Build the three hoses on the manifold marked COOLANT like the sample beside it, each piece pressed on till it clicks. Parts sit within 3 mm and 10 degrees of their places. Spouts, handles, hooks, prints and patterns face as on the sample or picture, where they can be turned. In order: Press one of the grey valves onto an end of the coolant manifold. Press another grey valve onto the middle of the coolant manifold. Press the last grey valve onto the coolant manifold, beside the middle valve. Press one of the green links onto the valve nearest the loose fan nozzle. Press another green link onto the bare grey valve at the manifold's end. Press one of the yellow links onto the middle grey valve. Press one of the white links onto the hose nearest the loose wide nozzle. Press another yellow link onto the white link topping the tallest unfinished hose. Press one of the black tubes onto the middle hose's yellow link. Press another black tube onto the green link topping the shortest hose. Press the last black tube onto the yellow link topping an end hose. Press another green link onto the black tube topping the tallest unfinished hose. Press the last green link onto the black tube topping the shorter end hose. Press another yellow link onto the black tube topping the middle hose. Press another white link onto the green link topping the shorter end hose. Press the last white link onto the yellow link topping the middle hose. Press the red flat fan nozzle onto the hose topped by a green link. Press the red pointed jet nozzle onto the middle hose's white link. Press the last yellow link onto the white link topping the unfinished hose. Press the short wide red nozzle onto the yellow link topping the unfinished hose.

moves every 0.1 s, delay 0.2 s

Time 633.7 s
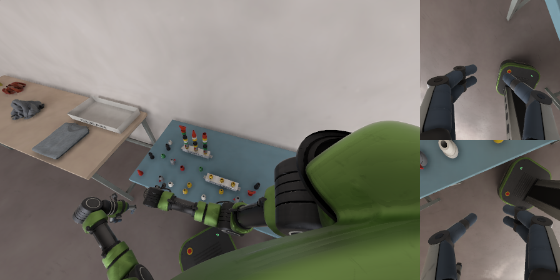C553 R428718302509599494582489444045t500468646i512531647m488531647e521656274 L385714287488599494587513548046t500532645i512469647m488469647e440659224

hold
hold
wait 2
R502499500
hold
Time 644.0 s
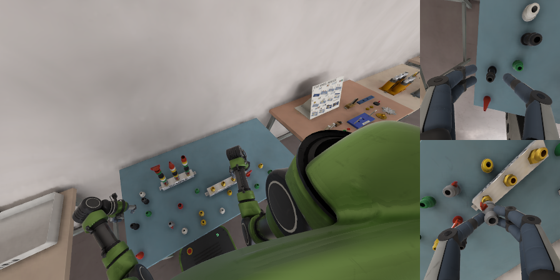C553 R541715348486599502402486517014t500485644i512515646m488516646e544659264 L385714287489599493587513548046t500532645i512469647m488469647e440659224

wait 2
R499503497500502499500t500525487i500479490m500477489
R499507496500503499500t500536477i500469483m500467482
R499511496t500536476i500469482m500467481
R500514497i500468482m500466481
R500515498
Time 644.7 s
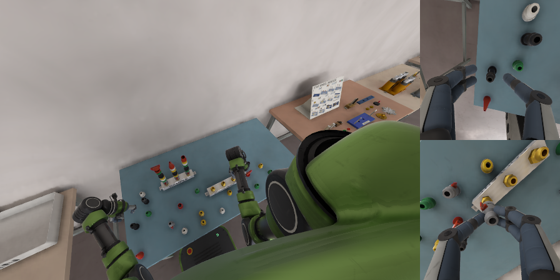C553 R541717347487599503403487519012t500486643i512515646m488516646e545659263 L385714287489599493587513548046t500532645i512469647m488469647e440659224

R500516499t500534479
R500516500
R501518499
R501518499t500535476i500469483m500468483
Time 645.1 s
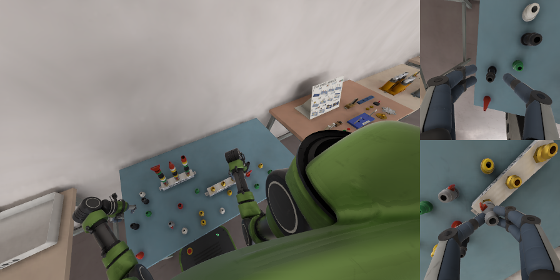C553 R541721347487599503403487519011t500487643i512515646m488516646e545659264 L385714287489599493587513548046t500532645i512469647m488469647e440659225

hold
R500513500
R500508500
R500502500
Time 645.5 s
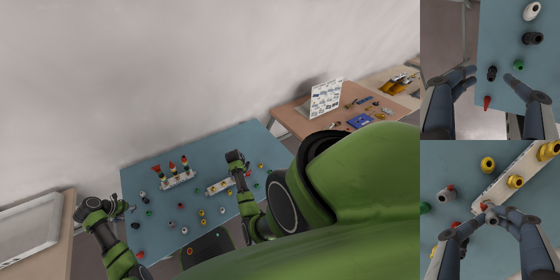C553 R541722348487599504403486519011t500488642i512515646m488517646e545659265 L385714288489599494587513548046t500532645i512469647m488469647e440659226

R500497499
R500496499
hold
hold
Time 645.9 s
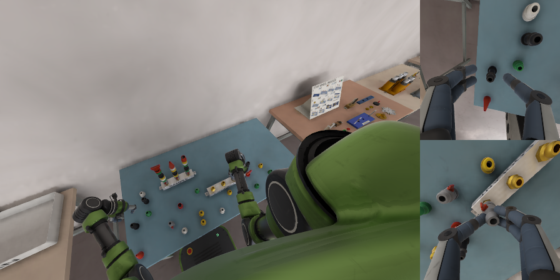C553 R541722346487599503403486519011t500488642i512515646m488517646e545659263 L385714287489599493587513548046t500532645i512469647m488469647e440659224

hold
hold
R500498500t500527484i500475488m500474488 L511501497
Rt500510496i500491497m500491497 L523503496
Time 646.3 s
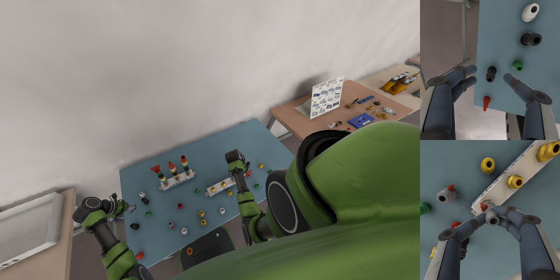C553 R541722346487599503403487519011t500488642i512515646m488517646e545659263 L385714287489599493587513548046t500532645i512469647m488469647e440659224

R500489499500501500500t500499500i500501500m500501500 L538506494500499500500
R504479497500502500500t500498500i500503500m500502500 L548507493
R516473490500505500500t500498499i500503499m500503499 L556509492
R531475480500508500500t500498499i500503499m500503499 L560509491501499500500
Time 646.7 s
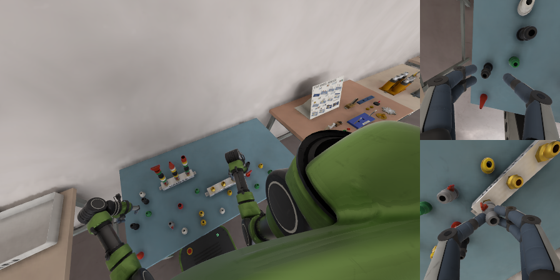C553 R541721346487599502403487520016t500485643i512517647m488519647e545659263 L394715286489599493586513549046t500532645i512469647m488469647e446659218

R542491471500512500500t500486502i500513500m500511500 L561510490
R545507468500515500500t500486503m500510501 L562509490
R537523472500516500500t500488503 L562510491500499499500
R526532480500515500500t500493501m500504500 L560510491500498499500
